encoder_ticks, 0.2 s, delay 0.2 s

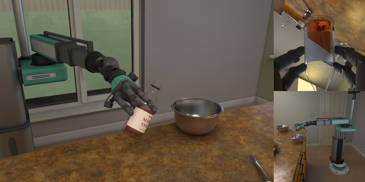R joints 77 97 121 -30 -20 -97, 211 -917 143, 4 -95 -29, 78 21 -59, 49, tips 19 -32 146, 18 33 146, -18 33 146, -18 -32 146. Torso joints 836. Camera -65 -1461 421, 41 85 -34, 90 -44 -1
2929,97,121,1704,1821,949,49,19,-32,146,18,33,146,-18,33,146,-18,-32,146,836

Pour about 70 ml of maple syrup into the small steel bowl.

2892,98,122,1576,1817,899,34,18,2,133,18,-15,123,-18,-14,123,-18,14,125,836
